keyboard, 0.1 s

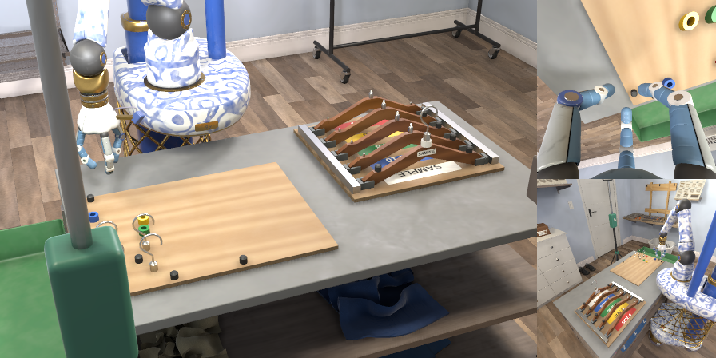R -383 819 1474, 1 100 1, -56 1 -83, 39, tips 0 -28 146, 24 14 146, -24 14 147. Base. Camera 921, -1 51 86, 100 2 0

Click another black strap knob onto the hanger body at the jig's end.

> a15 f3 s5 e2
